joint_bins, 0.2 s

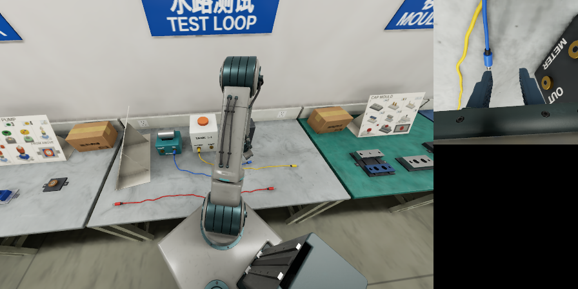R joints 50 38 -8 133 34 -14 14, 253 -389 82, 1 -41 -91, 97 -23 12, 36. Torso joints 598. Base. Head -42 50. Camera -20 98 805, 48 -43 -77, -67 -74 0

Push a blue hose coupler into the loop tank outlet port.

102 139 91 116 147 161 122 85 128 128 128 128 128 128
